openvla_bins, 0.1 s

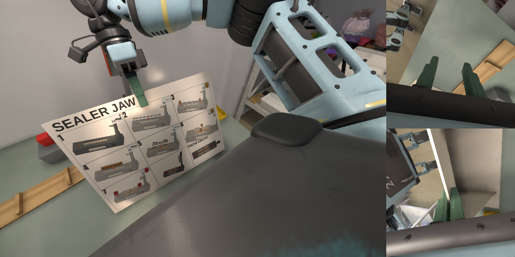R -132 -70 340, 26 87 41, -45 -26 85, 3. L -431 258 205, 8 52 85, -83 -44 34, 43. Base. Head -36 51. Camera 466, 0 -62 -78

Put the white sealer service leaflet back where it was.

128 128 128 128 128 128 1 128 128 128 128 128 128 100 128 128 128 128 128
